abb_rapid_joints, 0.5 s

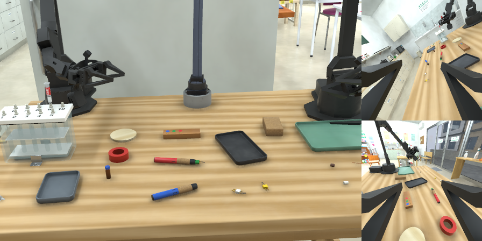R joints 20 -10 146 109 64 37, 303 -199 195, 20 97 -12, 98 -19 8, 66. L joints -21 -3 141 88 88 5, 360 368 200, 35 -93 -5, -75 -25 -61, 66. Camera 1312 124 530, -90 -13 -41, -13 99 -3
T_ROB_R: MoveAbsJ [19.8,-10.2,145.8,108.7,63.5,36.9], vmax, fine, tool0;
T_ROB_R: g_MoveTo 66.0;
T_ROB_L: MoveAbsJ [-21.2,-3.2,140.8,87.9,88.5,4.9], vmax, fine, tool0;
T_ROB_L: g_MoveTo 66.0;

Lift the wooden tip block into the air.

T_ROB_R: MoveAbsJ [33.0,-11.0,135.5,104.4,46.3,37.2], vmax, fine, tool0;
T_ROB_R: g_MoveTo 57.1;
T_ROB_L: MoveAbsJ [-0.5,-0.3,133.8,79.6,81.5,-19.9], vmax, fine, tool0;
T_ROB_L: g_MoveTo 57.1;
